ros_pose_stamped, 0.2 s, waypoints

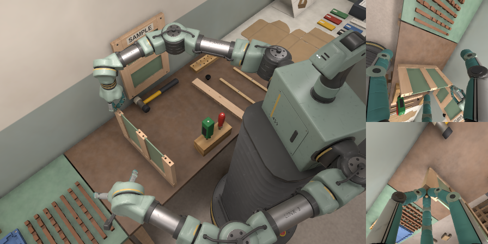R 630 -414 271, 7 -4 -100, -62 78 -8, 5, tips 0 -11 146, 9 5 146, -9 5 146. L 669 2 335, 18 -42 -89, 94 -18 28, 142, tips 0 82 147, 72 -42 146, -72 -42 146. Base. Camera 539 349 1233, -14 -52 -84, -95 31 -3
right_pose: {position: {x: 0.6302, y: -0.4142, z: 0.2712}, orientation: {x: -0.326, y: 0.944, z: -0.032, w: 0.024}}
right_gripper: {position: 0.0049}
right_thumb: {thumb_x: 0.0000, thumb_y: -0.0108, thumb_z: 0.1458}
right_index: {index_x: 0.0088, index_y: 0.0049, index_z: 0.1456}
right_middle: {middle_x: -0.0093, middle_y: 0.0049, middle_z: 0.1458}
left_pose: {position: {x: 0.6689, y: 0.0019, z: 0.3350}, orientation: {x: 0.767, y: 0.596, z: -0.058, w: 0.229}}
left_gripper: {position: 0.1421}
left_thumb: {thumb_x: 0.0000, thumb_y: 0.0820, thumb_z: 0.1465}
left_index: {index_x: 0.0716, index_y: -0.0416, index_z: 0.1463}
left_middle: {middle_x: -0.0716, middle_y: -0.0415, middle_z: 0.1465}
base: {forward: 0.0000, left: 0.0000, turn_left: 0.000}

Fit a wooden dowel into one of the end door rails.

right_pose: {position: {x: 0.6307, y: -0.4150, z: 0.2687}, orientation: {x: -0.326, y: 0.944, z: -0.031, w: 0.023}}
right_gripper: {position: 0.0099}
right_thumb: {thumb_x: 0.0000, thumb_y: -0.0138, thumb_z: 0.1458}
right_index: {index_x: 0.0118, index_y: 0.0069, index_z: 0.1456}
right_middle: {middle_x: -0.0123, middle_y: 0.0069, middle_z: 0.1458}
left_pose: {position: {x: 0.6697, y: 0.0015, z: 0.3348}, orientation: {x: 0.767, y: 0.596, z: -0.058, w: 0.229}}
left_thumb: {thumb_x: 0.0000, thumb_y: 0.0816, thumb_z: 0.1469}
left_index: {index_x: 0.0715, index_y: -0.0415, index_z: 0.1464}
left_middle: {middle_x: -0.0713, middle_y: -0.0417, middle_z: 0.1464}
base: {forward: -0.0001, left: -0.0001, turn_left: 0.000}
